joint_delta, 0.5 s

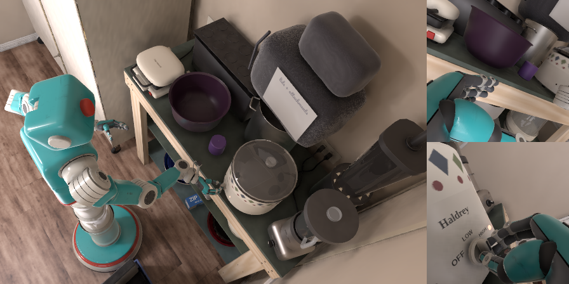R joints 32 13 -29 47 116 76 8, 427 -300 49, 86 -47 -17, -46 -88 10, 5, tips 10 24 81, 14 39 82, 2 38 82, -9 34 81, -18 35 72. L joints -24 49 -28 107 17 28 95, 227 97 52, 20 -98 -7, -98 -20 -1, 63, tips 10 8 81, 14 -69 82, 3 -70 83, -8 -70 80, -19 -69 68. Torso joints 499. Camera 10 -507 1176, 40 29 -87, 79 -60 16

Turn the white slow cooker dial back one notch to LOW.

R384538478718519596434539t500479501i500520501m499520501r500526499l499525500 L501499499498499501500500
